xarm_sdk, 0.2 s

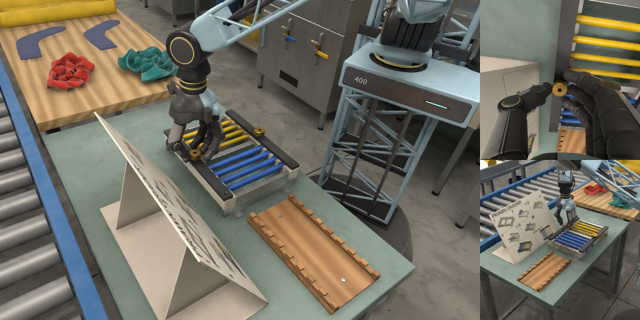R 604 -305 859, 0 0 -100, -96 26 0, 27, tips 0 -26 177, 30 15 176, 0 24 178, -30 16 177. Base. Camera 1130 180 1415, -65 -42 -63, -58 81 5
arm.set_servo_cartesian([604.1, -304.5, 859.0, -179.9, -0.2, -105.3])
arm.set_gripper_position(153)
arm.move_thumb(0.0, -26.5, 176.7)
arm.move_index(30.3, 14.8, 176.2)
arm.move_middle(0.0, 24.3, 178.3)
arm.move_ring(-30.3, 15.7, 176.7)
base.move(0.0, 0.0, 0.0)

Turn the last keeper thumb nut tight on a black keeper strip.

arm.set_servo_cartesian([603.3, -305.0, 859.9, -179.9, -0.2, -105.1])
arm.set_gripper_position(158)
arm.move_thumb(0.0, -26.5, 176.6)
arm.move_index(30.3, 16.7, 176.2)
arm.move_middle(0.0, 25.3, 178.3)
arm.move_ring(-30.3, 17.6, 176.7)
base.move(0.1, 0.0, 0.0)
